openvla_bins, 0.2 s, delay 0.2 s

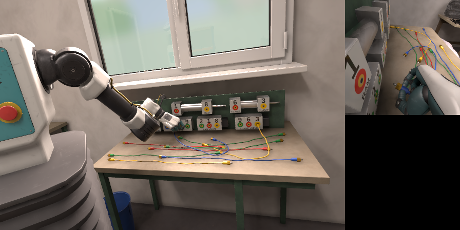R 36 85 1155, 37 67 65, 79 14 -59, 0, tips 20 40 104, 19 61 107, 6 46 61, -10 44 54, -23 43 49. Base. Camera 478, -14 -95 -29

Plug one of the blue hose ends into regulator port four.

87 132 142 130 103 139 0 128 128 128 128 128 128 128 128 128 128 128 128 128 128 128 128 128 128
